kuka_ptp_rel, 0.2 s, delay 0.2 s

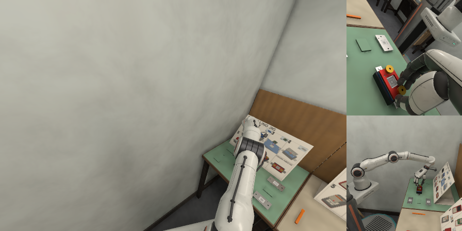R joints 43 70 41 -57 139 119, 476 -443 64, -2 3 -100, -81 58 4, 23, tips 21 45 176, 34 89 178, 9 90 179, -15 61 80, -31 60 72. Torso joints 556. Base. Camera 30 138 840, 82 -14 -56, -17 -99 0

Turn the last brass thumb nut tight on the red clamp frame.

PTP_REL {A1 -3.32, A2 -8.22, A3 15.29, A4 -0.86, A5 -18.90, A6 -2.72}
GRIP(22.3)
SET_ring({ring_x -0.1, ring_y -0.1, ring_z 1.0})
SET_little({little_x -0.1, little_y 0.0, little_z 1.0})
